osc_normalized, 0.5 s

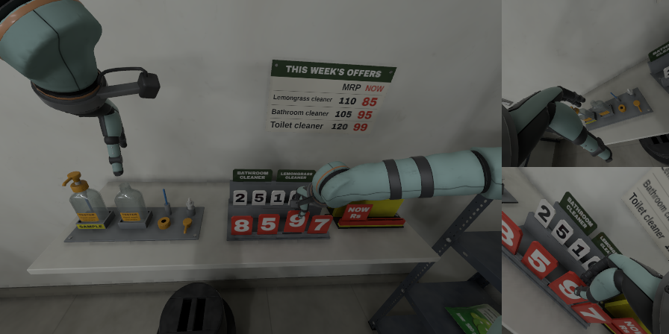R 425 -376 110, 0 0 -100, 91 -41 0, 1, tips 13 32 104, 17 45 105, 3 45 105. L 498 9 338, 0 0 -100, -100 0 0, 81, tips 13 10 103, 18 -89 104, 3 -90 105. Base. Camera 141 -45 507, 74 -42 -53, -46 -88 6

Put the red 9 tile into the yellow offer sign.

[-0.317, -0.403, 0.094, 0.020, -0.028, 0.000, 1.00, 0.000, 0.000, 0.000, 0.000, 0.000, 0.000, 0.000, 0.000, 0.000, -0.003, -0.003, 0.001, 0.000, 0.000, 0.000, -1.00, 0.000, 0.000, 0.000, 0.000, 0.000, 0.000, 0.000, 0.000, 0.000, 0.000, 0.000, 0.000]
